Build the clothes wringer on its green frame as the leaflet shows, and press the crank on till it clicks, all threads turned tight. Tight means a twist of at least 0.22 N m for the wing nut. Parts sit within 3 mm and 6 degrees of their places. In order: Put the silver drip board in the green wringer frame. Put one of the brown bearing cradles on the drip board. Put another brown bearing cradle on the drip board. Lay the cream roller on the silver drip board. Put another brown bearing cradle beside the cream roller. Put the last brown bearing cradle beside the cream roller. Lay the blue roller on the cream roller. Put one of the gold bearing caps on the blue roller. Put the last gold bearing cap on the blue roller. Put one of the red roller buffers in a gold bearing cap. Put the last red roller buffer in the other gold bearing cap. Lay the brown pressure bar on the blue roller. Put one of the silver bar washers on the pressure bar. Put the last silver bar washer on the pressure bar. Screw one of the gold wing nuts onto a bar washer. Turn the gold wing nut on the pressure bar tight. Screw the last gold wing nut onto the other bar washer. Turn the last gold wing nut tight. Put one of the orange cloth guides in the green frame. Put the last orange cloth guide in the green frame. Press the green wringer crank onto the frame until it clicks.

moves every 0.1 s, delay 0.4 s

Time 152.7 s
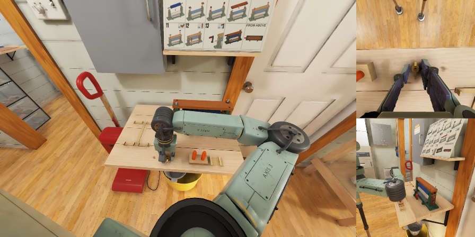C543 R493630321500600500401500511027e581574302 E521543

hold
hold
R500488500
R500474500
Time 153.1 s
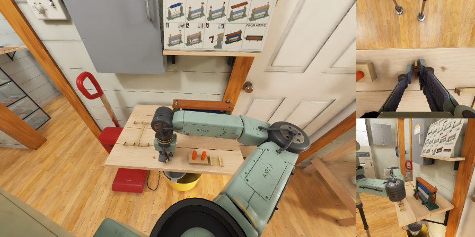C543 R493630321500600500401500511014e581574302 E521543

R502457501
R503446502
R505438505e498459491
R506438511500501500500e497455488
R508446525499502500500e494467494
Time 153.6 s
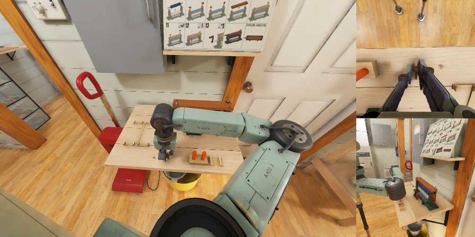C543 R493627321500600500401500511014e581571302 E521543

R509459540498504500500e490480503
R510470553497512499500
R510479560497522498500
R509484562499526498500
